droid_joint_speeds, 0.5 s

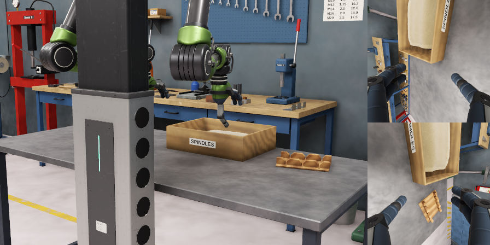R joints -19 -35 133 -1 -97 19, 327 -167 201, 67 1 -75, 75 1 67, 89, tips 0 -54 146, 12 53 147, -12 52 147. L joints -15 -36 134 0 -96 16, 324 180 201, 67 1 -75, -75 -1 -67, 90, tips 0 54 145, 12 -53 147, -12 -53 147. Torso joints 839. Base. Camera -1134 -1025 458, 79 58 -17, 59 -80 0

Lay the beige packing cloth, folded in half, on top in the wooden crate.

[0.00, 0.00, 0.00, 0.00, 0.00, 0.00, 0.29, 0.000, 0.000, 0.000, 0.000, 0.000, 0.000, 0.000, 0.000, 0.000, 0.00, 0.00, 0.00, 0.00, 0.00, 0.00, 0.29, 0.000, 0.000, 0.000, 0.000, 0.000, 0.000, 0.000, 0.000, 0.000, 0.000, 0.000, 0.000, 0.000]
